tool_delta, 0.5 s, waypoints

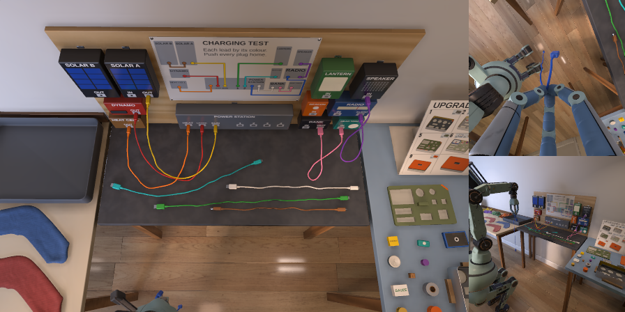R -149 812 -82, -1 100 0, 90 1 43, 0, tips 0 -6 149, 8 4 148, -2 7 145. Base. Camera 1877, 1 94 35, 100 -1 0

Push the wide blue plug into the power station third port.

R499499449500500500515t500520488i477487484m515486488 B500500500
